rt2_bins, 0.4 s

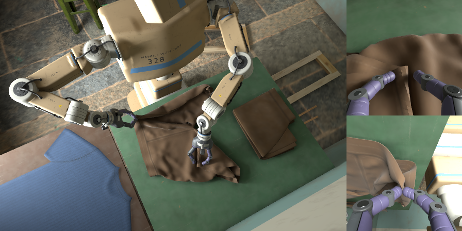R 237 -255 96, 0 64 -77, -100 0 1, 0, tips 0 -12 145, 0 4 146. L 553 -64 30, 53 -35 -77, -55 -84 0, 30, tips 0 23 146, 0 -23 147. Base. Camera 635 -254 1159, -29 15 -94, 44 90 1

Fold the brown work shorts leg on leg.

0 128 128 128 128 128 128 255 128 128 128 128 128 128 128 128 125 128 128 128 195 128 128 128 128 128 128 128 128 128
